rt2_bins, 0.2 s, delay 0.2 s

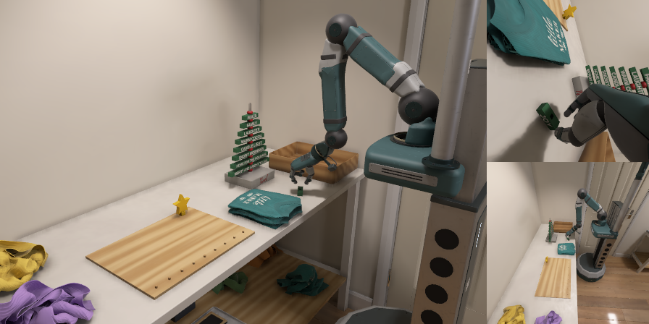R 446 5 794, 20 -34 -92, 87 49 0, 14, tips 15 26 124, 15 67 125, 7 43 74. Base. Camera -277 1249 1371, 59 -73 -33, -78 -63 0

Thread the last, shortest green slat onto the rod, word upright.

0 128 128 121 128 128 128 218 128 128 128 128 128 128 128 128 128 128 128 128
